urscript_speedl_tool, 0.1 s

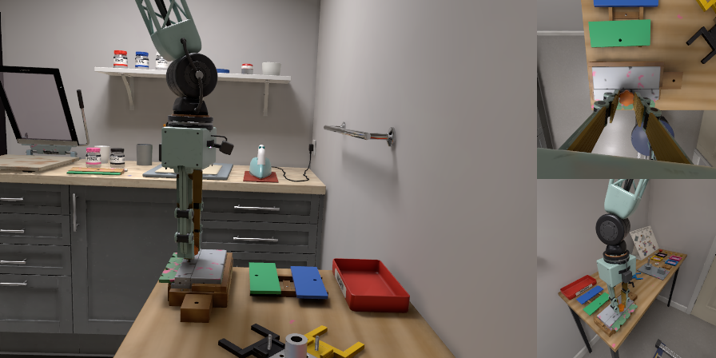R -153 274 864, 0 100 0, -11 0 -99, 35. Base. Camera 368, 1 15 99, 100 -4 0

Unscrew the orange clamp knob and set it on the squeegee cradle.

speedl(in_tool([0.000, 0.000, -0.037, 0.00, 0.00, 0.00]), a=5)
rq_move(219)
set_base([0.000, 0.000, 0.00])
